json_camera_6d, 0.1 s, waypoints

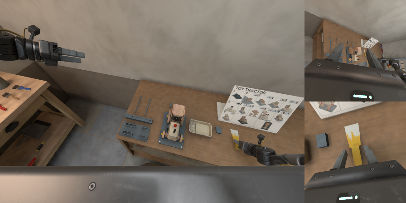R 614 284 780, 14 1 99, 97 20 -14, 51. L -317 -190 485, 75 -7 66, 66 0 -75, 70. Base. Head 0 55. Camera 1623, 0 -57 -82
{"right": {"position": [0.614, 0.284, 0.780], "rotation": [0.199, -0.980, -0.014, 0.969, 0.199, -0.143], "gripper": 0.051}, "left": {"position": [-0.317, -0.190, 0.485], "rotation": [-0.053, -0.997, -0.049, 0.660, 0.001, -0.752], "gripper": 0.070}, "base": [0.000, 0.000, 0.000], "head": [-0.002, 0.959]}

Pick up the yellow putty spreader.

{"right": {"position": [0.613, 0.292, 0.792], "rotation": [0.204, -0.979, -0.007, 0.968, 0.203, -0.149], "gripper": 0.051}, "left": {"position": [-0.317, -0.190, 0.486], "rotation": [-0.053, -0.997, -0.048, 0.660, 0.001, -0.752], "gripper": 0.070}, "base": [0.000, 0.000, 0.000], "head": [-0.014, 0.956]}
